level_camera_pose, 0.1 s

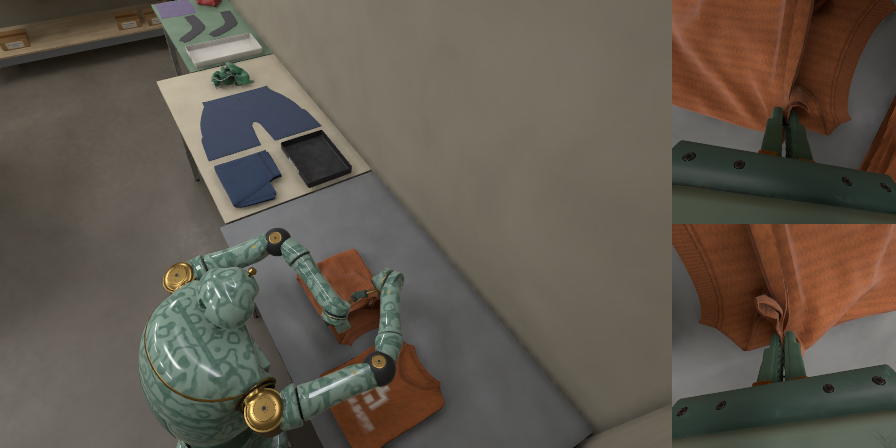R 220 1322 727, 0 96 29, -49 -25 83, 4. L 59 1319 634, 7 94 34, 49 26 -83, 6. Base. Camera 2193, 3 78 63, 100 -4 0
R555831432500596529451475583004 L515830408507594534549526417006 B500500500

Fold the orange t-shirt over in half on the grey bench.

R556833429499595530450473583003 L516833406506594534550527418005
